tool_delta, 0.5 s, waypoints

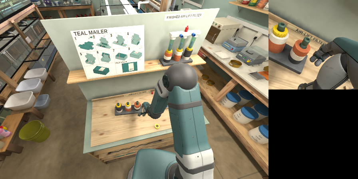R 75 779 431, -19 98 3, 1 -3 100, 55, tips 15 12 124, 21 81 125, 5 82 125. Base. Head 14 49. Camera 1808, 0 76 65, 100 0 0

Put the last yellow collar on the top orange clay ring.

R360419555503479505499t500500500i500500500m500500500
